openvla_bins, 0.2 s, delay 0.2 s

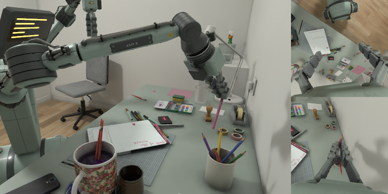R 222 -14 581, 55 56 62, 65 18 -74, 7. L -237 -265 884, -2 94 34, -39 -32 86, 116. Camera 452, 2 -94 -35

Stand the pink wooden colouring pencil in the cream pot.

141 129 121 139 133 127 11 128 128 128 128 128 128 255
